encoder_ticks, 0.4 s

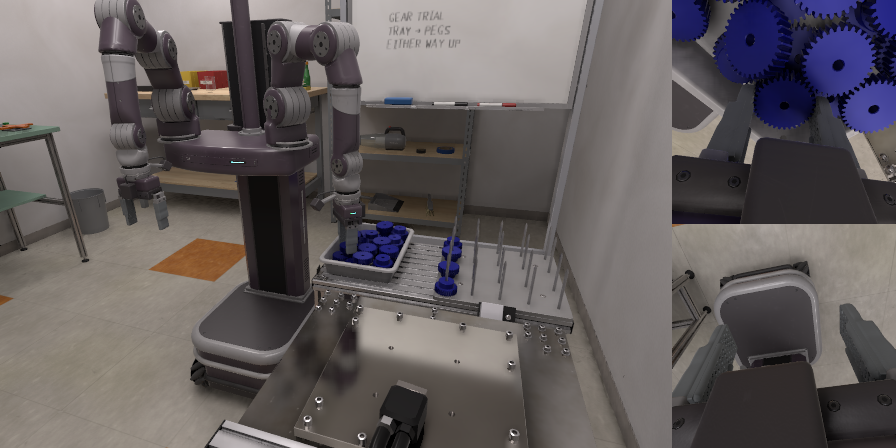R joints -17 22 31 117 0 9 17, 333 -106 131, 0 0 -100, 0 -100 0, 94. L joints 64 10 71 100 1 -1 62, 157 390 53, 0 0 -100, 80 61 0, 50. Torso joints 572. Base. Camera 1087 691 524, -87 -31 -39, -33 94 -2
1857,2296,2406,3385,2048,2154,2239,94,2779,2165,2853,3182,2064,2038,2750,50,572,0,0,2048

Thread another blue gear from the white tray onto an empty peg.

1857,2284,2436,3364,2048,2156,2239,94,2789,2118,2751,3263,2049,2106,2746,42,575,0,0,2048
